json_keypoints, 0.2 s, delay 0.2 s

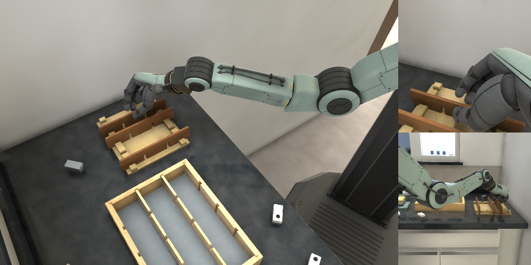R 477 -724 935, 47 -24 -85, -34 -94 7, 16, tips 20 39 148, 31 74 150, 8 74 150, -13 48 80. Camera 919 -172 1697, -50 -36 -79, -59 81 1
{"arm": {"points": [420.8, -695.1, 1036.6, 483.4, -707.1, 933.4, 471.1, -740.5, 936.0], "thumb": [19.9, 38.9, 148.2], "index": [30.9, 73.8, 150.2], "middle": [8.0, 73.7, 149.8], "ring": [-13.4, 48.1, 79.5]}}

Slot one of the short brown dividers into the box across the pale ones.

{"arm": {"points": [420.6, -695.9, 1021.2, 483.4, -707.8, 918.0, 471.2, -741.4, 920.7], "thumb": [19.9, 38.6, 148.6], "index": [30.6, 74.6, 149.6], "middle": [8.0, 73.4, 149.8], "ring": [-13.4, 48.1, 79.6]}}
